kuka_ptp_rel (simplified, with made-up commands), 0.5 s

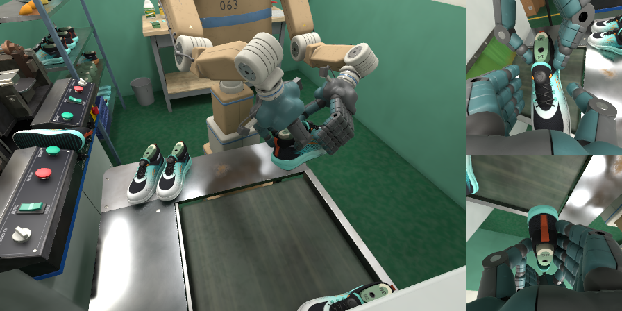R joints 53 15 59 -137 105 10, 660 -132 328, -1 43 -90, -99 -10 -4, 42, tips 0 -35 180, 43 33 183, 14 33 183, -14 33 183, -43 33 183. L joints 38 1 71 50 -78 12, 656 -46 303, 24 -76 -60, -96 -10 -26, 96, tips 0 63 181, 43 -59 184, 14 -59 184, -14 -59 184, -43 -59 184. Torso joints 703. Camera 1058 -492 747, -66 31 -69, 44 90 -3

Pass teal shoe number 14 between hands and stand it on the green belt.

R: GRIP(27.9)
L: PTP_REL {A1 0.34, A2 -0.93, A3 -1.61, A4 -0.69, A5 1.14, A6 -0.72}
L: GRIP(92.1)
L: SET_thumb({thumb_x 0.0, thumb_y -4.6, thumb_z 0.0})
L: SET_index({index_x 0.0, index_y 4.5, index_z 0.0})
L: SET_middle({middle_x 0.0, middle_y 4.5, middle_z 0.0})
L: SET_ring({ring_x 0.0, ring_y 4.5, ring_z 0.0})
L: SET_little({little_x 0.0, little_y 4.5, little_z 0.0})
